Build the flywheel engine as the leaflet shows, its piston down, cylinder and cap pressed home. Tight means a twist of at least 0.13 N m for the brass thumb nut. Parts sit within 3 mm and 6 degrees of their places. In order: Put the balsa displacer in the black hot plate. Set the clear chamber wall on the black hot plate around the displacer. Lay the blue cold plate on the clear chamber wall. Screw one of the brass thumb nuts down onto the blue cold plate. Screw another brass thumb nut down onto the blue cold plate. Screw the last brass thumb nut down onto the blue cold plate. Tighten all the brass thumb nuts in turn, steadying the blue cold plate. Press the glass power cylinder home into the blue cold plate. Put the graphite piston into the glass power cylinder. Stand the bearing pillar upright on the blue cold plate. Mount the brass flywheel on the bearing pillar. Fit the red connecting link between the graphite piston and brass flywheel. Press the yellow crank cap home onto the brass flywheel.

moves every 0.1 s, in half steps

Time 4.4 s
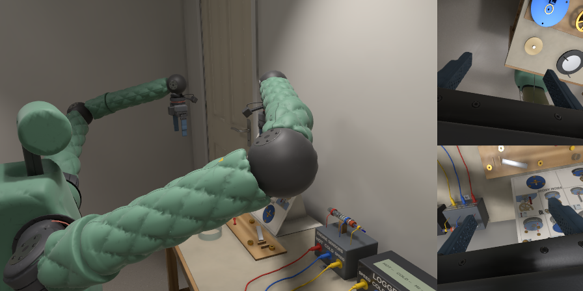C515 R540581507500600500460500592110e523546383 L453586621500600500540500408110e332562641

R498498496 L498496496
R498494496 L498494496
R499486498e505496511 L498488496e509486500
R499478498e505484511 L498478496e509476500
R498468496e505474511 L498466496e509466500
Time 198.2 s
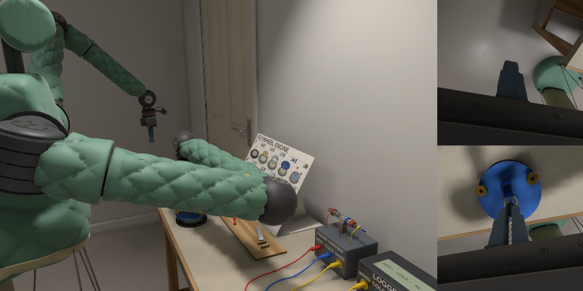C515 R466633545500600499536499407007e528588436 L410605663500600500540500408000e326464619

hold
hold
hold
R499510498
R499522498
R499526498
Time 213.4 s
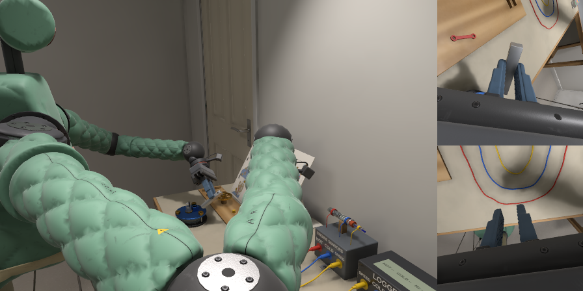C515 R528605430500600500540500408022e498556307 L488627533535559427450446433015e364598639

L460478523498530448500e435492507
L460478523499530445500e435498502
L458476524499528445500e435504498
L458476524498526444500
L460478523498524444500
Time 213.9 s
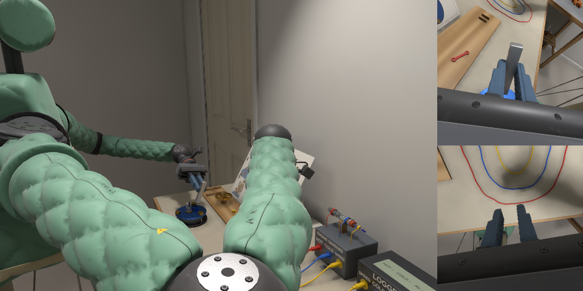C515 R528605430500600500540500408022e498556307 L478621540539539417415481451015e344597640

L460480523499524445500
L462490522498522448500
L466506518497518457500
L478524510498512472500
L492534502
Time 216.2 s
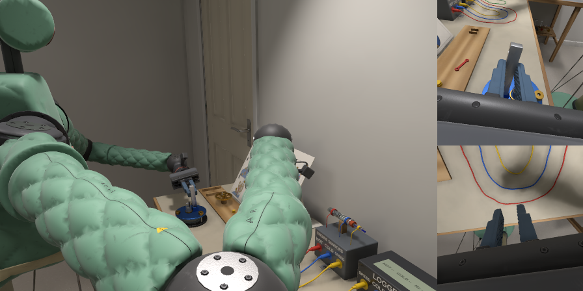C515 R528605430500600500540500408022e498555307 L470628545536527411407513467015e331603635

hold
L496502497497500504500
L497504499494500505500
L498504501491502504500
L498504501491502504500
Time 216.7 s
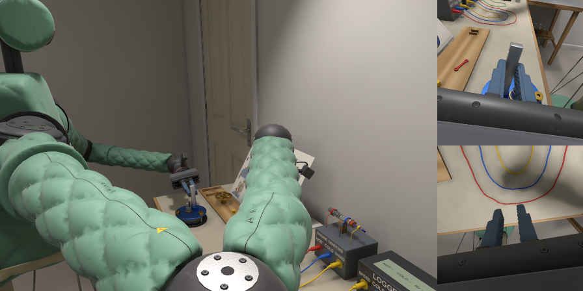C515 R528605430500600500540500408022e498555307 L470628545536524410407511466015e331605634

L499506503492500506500
L499506503492500506500
L499508503492500506500
L499508503494500505500
L500510504494498505500
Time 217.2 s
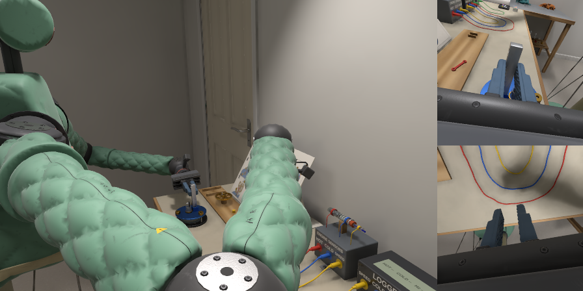C515 R528605430500600500540500408022e498555307 L470628546535517408406504465015e331608633

L500510504494498505500
L499512503495500504500
L499514503497500504500
L498516501
hold
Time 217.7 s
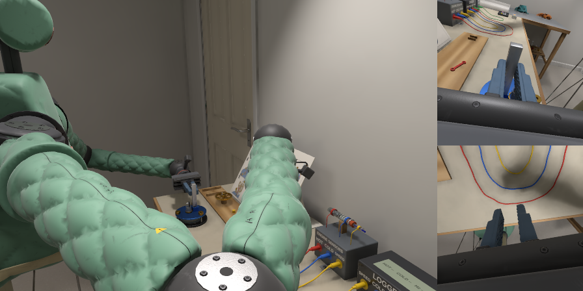C515 R528605430500600500540500408022e498556307 L471628547535511407406500465015e330610631

hold
L497506499
L497498499505500502500
L496492497513500499500
L495486494519502493500e511470519
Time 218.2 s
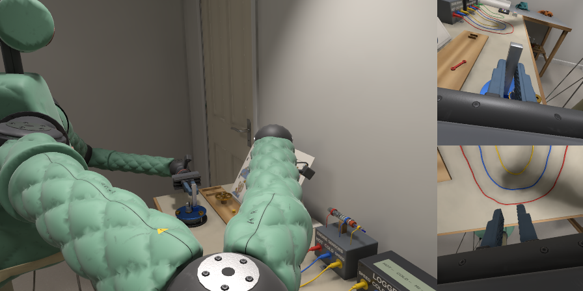C515 R528605430500600500540500408022e498556307 L471627547535515408406501465014e330609632

L491484491524502489500
L492486488525502488500
L495492494514500493500
L496496497504500498500
hold
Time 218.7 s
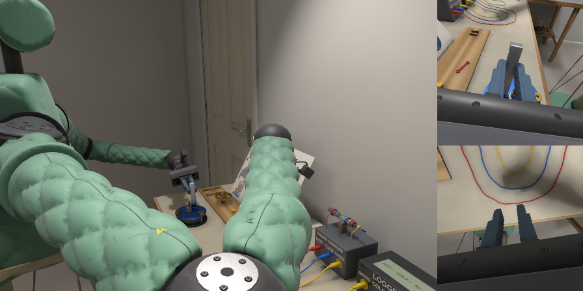C515 R528605430500600500540500408022e498556307 L470625545535527410407513467014e331602636

hold
L501506497502500499500
L502512495
L500510496
L497508499500498500500
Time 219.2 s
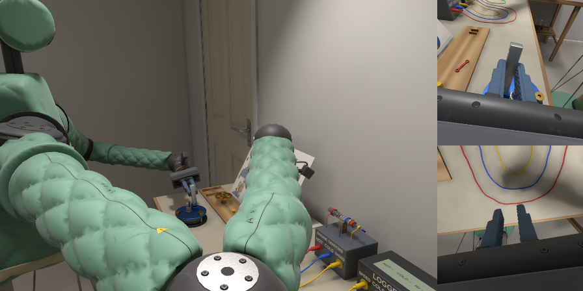C515 R528605430500600500540500408022e498556307 L470627544535528411406513467014e332603635

L496504497
L496500495
L496500495
L496500495
L496502497496500502500
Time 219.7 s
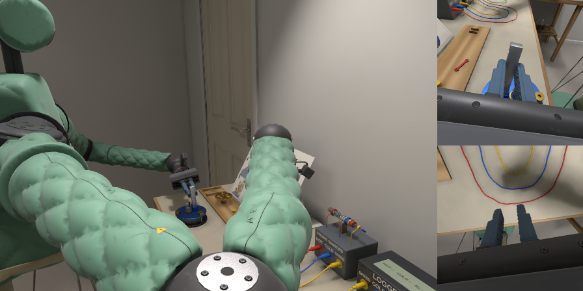C515 R528605430500600500540500408022e498556307 L470628544536528411407514466014e331603635

L498502501493500503500
L499502503492500506500
L499504503492500506500
L499504503491500504500
L499506503491500504500
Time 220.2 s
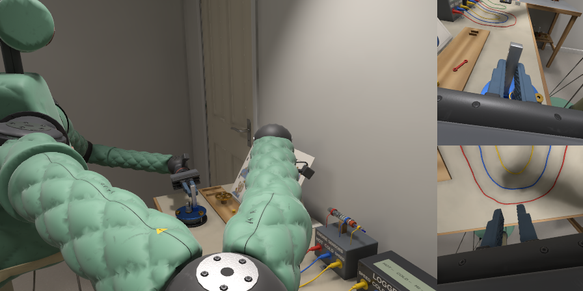C515 R528605430500600500540500408022e498556307 L470628545536522409407508465014e331606634

L500506504492500506500
L500506504494500505500
L500508504493500503500
L500508504493500503500
L500512504495500504500
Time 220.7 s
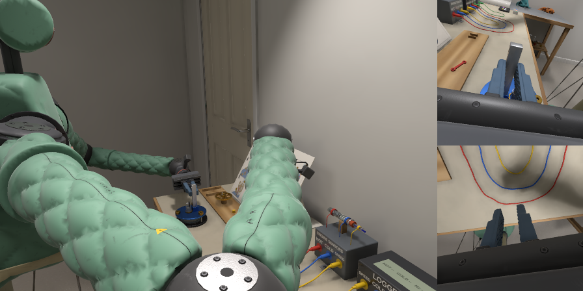C515 R528605430500600500540500408022e498556307 L471628546535515408406501465014e331609632

L499514503497500504500
hold
hold
hold
L498506501
L498498501505498502500
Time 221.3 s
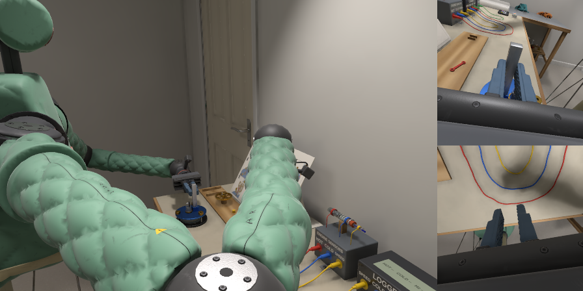C515 R528605430500600500540500408022e498556307 L471628546535513407406500465014e331610631

L496492497513500499500e509478514
L495486494519500493500e510470517
L491484491524502489500
L491486491524502489500
L495490494514500493500
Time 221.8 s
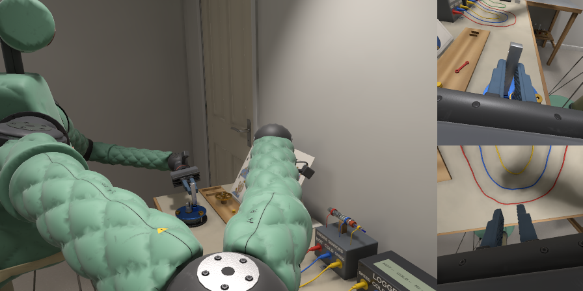C515 R528605430500600500540500408022e498556307 L470625545536526410407511466014e332602636

hold
hold
hold
L497506499499502498500
L497512499
